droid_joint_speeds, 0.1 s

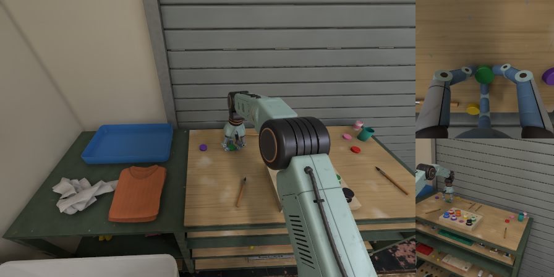R joints -5 47 55 -1 67 -54, 629 62 27, 0 0 -100, 51 86 0, 32, tips 0 -25 146, 21 12 146, -20 11 145. Torso joints 167. Base. Camera 63 206 622, 73 -3 -69, -5 -100 0

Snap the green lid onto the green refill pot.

[0.07, -0.16, 0.13, 0.02, 0.03, -0.08, 0.88, 0.000, 0.000, 0.000, 0.008, 0.000, 0.010, 0.000, 0.000, 0.000, 0.000, 0.000, 0.000, 0.00]
